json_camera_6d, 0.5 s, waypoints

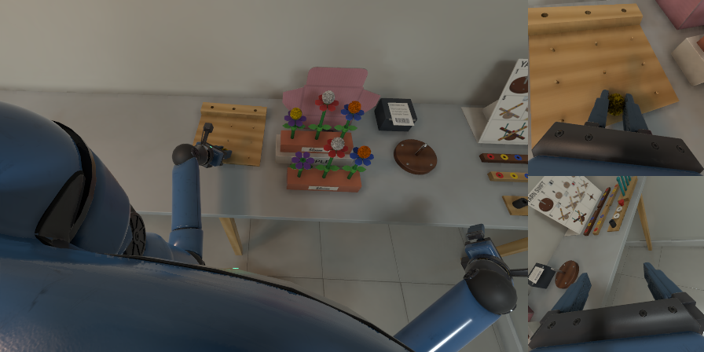R 562 180 636, 65 -15 74, 39 91 -16, 94. L -147 -89 937, 35 -15 92, 86 45 -25, 28. Base. Camera 1604, 0 -49 -87
{"right": {"position": [0.562, 0.180, 0.636], "rotation": [0.649, -0.398, -0.648, 0.392, 0.906, -0.163], "gripper": 0.094}, "left": {"position": [-0.147, -0.089, 0.937], "rotation": [0.376, -0.882, -0.285, 0.857, 0.448, -0.254], "gripper": 0.028}, "base": [0.000, 0.000, 0.000]}

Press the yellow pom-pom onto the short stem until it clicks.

{"right": {"position": [0.562, 0.179, 0.636], "rotation": [0.649, -0.398, -0.648, 0.392, 0.905, -0.164], "gripper": 0.094}, "left": {"position": [-0.146, -0.097, 0.922], "rotation": [0.376, -0.882, -0.283, 0.858, 0.447, -0.253], "gripper": 0.000}, "base": [0.000, 0.000, 0.000]}
